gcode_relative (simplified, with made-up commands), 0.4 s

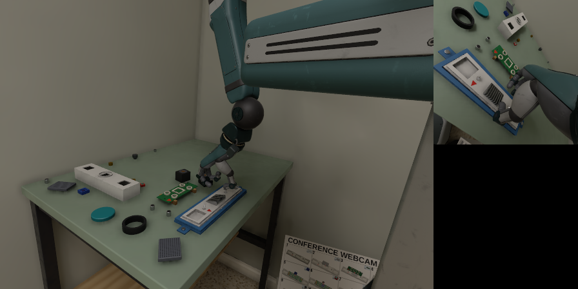R 350 53 848, -12 -22 -97, 89 41 -20, 25, tips 16 19 106, 16 75 108, 6 44 74. Base. Camera -107 387 1133, 79 -55 -26, -55 -83 8

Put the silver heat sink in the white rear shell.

G91 G1 X-1.3 Y0.9 Z-20.7 A0.5 B-4.7 C0.1 S25.5
